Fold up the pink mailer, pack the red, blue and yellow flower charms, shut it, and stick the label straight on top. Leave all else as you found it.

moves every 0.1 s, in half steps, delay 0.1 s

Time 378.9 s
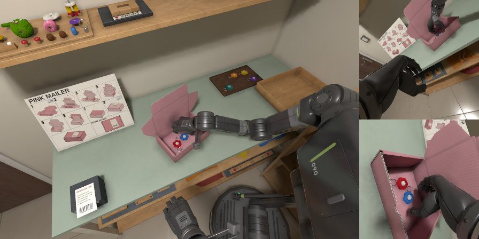C554 R498690364507595530403500524062t515508624i521586625m504585625r487585621l473588610e589679357 L497668268493599513548514413040t515480624i521426625m504425626r488425621l472424610e536629167

R558428538500484500500
R578460557500486500500
R585484570500490500500
R588498575500494500500
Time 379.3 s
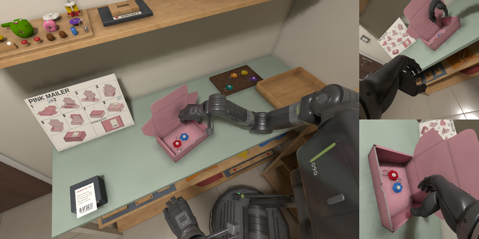C554 R510678373504595530401500515062t515508624i521586625m504585625r487585621l473588610e592677364 L497668268493599513548514413040t515480624i521426625m504425626r488425621l472424610e536629167

R588500575500496500500
R587500577500496500500
R587500577499496499500
R587500577
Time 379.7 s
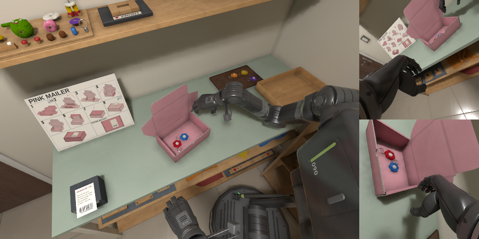C554 R530678390503595530401500511062t515508624i521586625m504585625r487585621l473588610e617675374 L498668268493599513548514413040t515480624i521426625m504425626r488425621l472424610e536629167

R586502578500504500500
R583502578500514500500
R580502578500522500500
R579504580497526500500
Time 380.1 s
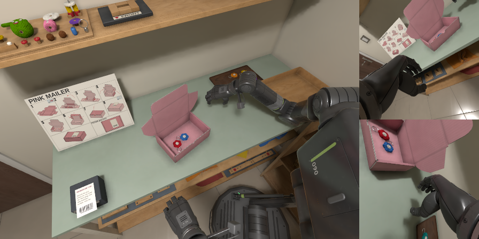C554 R545679404504596529401499516062t515508624i521586625m504585625r487585621l473588610e630673375 L498668268493599513548514413040t515480624i521426625m504425626r488425621l472424610e536629167

R577506584497526500500
R573506586497526500500
R573506589499526501500
R570506589500524500500e517496494
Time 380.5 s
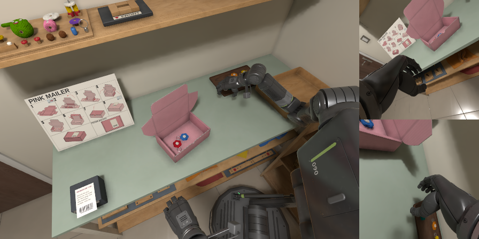C554 R560680421508596526406499534062t515508624i521586625m504585625r487585621l473588610e639671372 L498668268493599513548514413040t515480624i521426625m504425626r488425621l472424610e536629167

R568508589499524499500
R563508590497524500500
R563508593499526501500
R562508594499526501500
